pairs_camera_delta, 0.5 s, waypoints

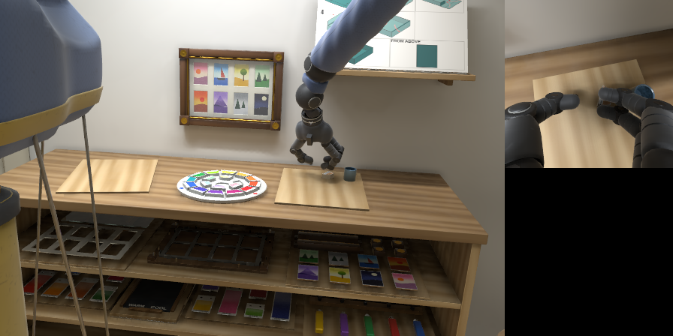R 205 -14 1519, 18 70 69, 91 14 -38, 28, tips 0 -26 158, 15 24 160, -15 24 160. Base. Camera 1263, 3 -96 -29

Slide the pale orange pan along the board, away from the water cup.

position x=+26 y=-4 z=+16 rotation rx=+1.2 ry=-0.2 rz=-0.1 grip=+1 thumb thumb_x=+0 thumb_y=+0 thumb_z=+0 index index_x=+0 index_y=+0 index_z=+0 middle middle_x=+0 middle_y=+0 middle_z=+0 | base forward=+0 left=+0 turn_left=+0.0
